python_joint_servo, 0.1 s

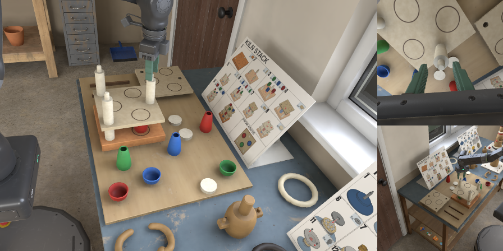R joints -27 31 79 0 70 55, 534 168 228, 0 0 -100, 47 88 0, 43. Torso joints 445. Base. Camera 386 -615 724, 27 70 -66, 96 -25 13
arm.servo_j([-0.470, 0.533, 1.382, 0.002, 1.226, 0.964])
arm.gripper.move(0.043)
torso.move(0.445)
base.move(0.000, 0.000, 0.000)

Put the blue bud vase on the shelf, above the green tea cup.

arm.servo_j([-0.425, 0.522, 1.352, 0.002, 1.270, 0.919])
